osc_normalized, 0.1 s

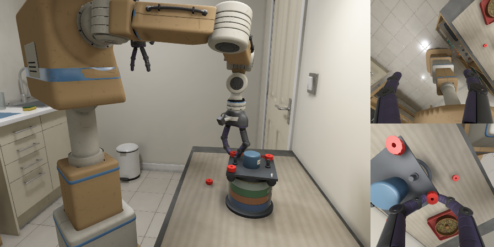R 362 -420 168, 0 0 -100, 1 100 0, 18, tips 0 -17 146, 0 17 146. L 327 117 444, 0 0 -100, 0 -100 0, 126, tips 0 75 146, 0 -74 147. Base. Camera -247 -875 467, 63 73 -25, 76 -65 -2

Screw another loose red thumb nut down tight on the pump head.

[0.000, 0.000, 0.000, 0.011, -0.004, -0.324, 0.94, 0.000, 0.000, 0.000, 0.000, 0.000, 0.000, 0.000, 0.000, 0.000, 0.000, 0.000, 0.000, -1.00, 0.000, 0.000, 0.000, 0.000, 0.000, 0.000, 0.000, 0.000, 0.000]
